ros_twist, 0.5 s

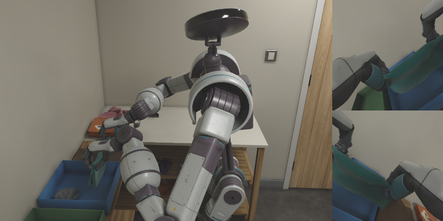R 542 -91 1025, 31 0 -95, 95 6 31, 6, tips 28 46 154, 30 73 155, 6 70 153. L 541 127 1025, 31 -1 -95, -95 7 -30, 5, tips 19 -47 153, 29 -72 155, 5 -73 154. Base. Camera 107 1260 1815, 9 -91 -41, -100 -10 0

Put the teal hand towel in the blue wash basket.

right_twist: {linear: {x: 0.001, y: -0.001, z: 0.000}, angular: {x: 0.00, y: 0.00, z: 0.00}}
right_gripper: {position: 0.000}
right_thumb: {thumb_x: 0.000, thumb_y: 0.000, thumb_z: 0.000}
right_index: {index_x: 0.000, index_y: 0.000, index_z: 0.000}
right_middle: {middle_x: 0.000, middle_y: 0.000, middle_z: 0.000}
left_twist: {linear: {x: 0.000, y: 0.000, z: 0.000}, angular: {x: 0.00, y: 0.00, z: 0.00}}
left_gripper: {position: 0.000}
left_thumb: {thumb_x: 0.000, thumb_y: 0.000, thumb_z: 0.000}
left_index: {index_x: 0.000, index_y: 0.000, index_z: 0.000}
left_middle: {middle_x: 0.000, middle_y: 0.000, middle_z: 0.000}
cmd_vel: {linear: {x: 0.000, y: 0.000}, angular: {z: 0.096}}
